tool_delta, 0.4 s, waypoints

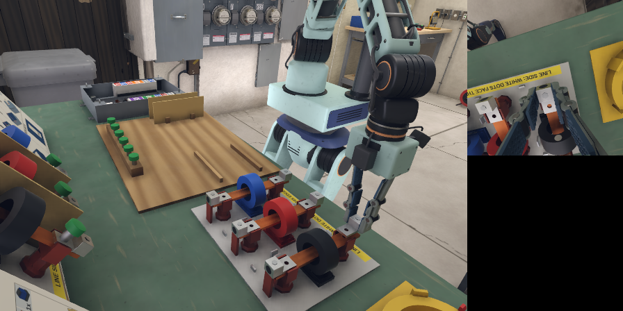R 268 397 489, 0 100 0, 52 0 -85, 24. Base. Camera 491, 3 48 87, 100 -5 0

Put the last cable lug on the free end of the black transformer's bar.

R500500509500500500477 B500500500
